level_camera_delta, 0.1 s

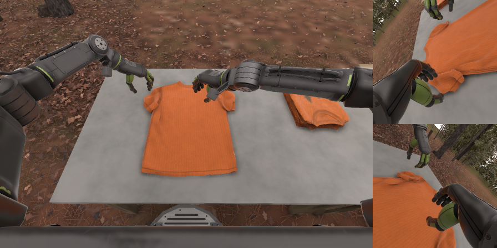R 59 442 446, -14 97 17, -60 -22 77, 40, tips 15 20 124, 21 75 125, 4 75 125, -13 76 122, -27 77 110. L -193 481 521, 0 100 0, -94 0 -34, 45, tips 15 -18 124, 21 -77 125, 4 -78 125, -12 -80 122, -27 -81 109. Base. Head 0 55. Camera 572, 0 82 57, 100 0 0

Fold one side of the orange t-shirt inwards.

R491500471497491498493t500508499i500496500m500497499r500500500l500499500 L501502501500503500501t500501500i500499500m500500500r500502500l500502500
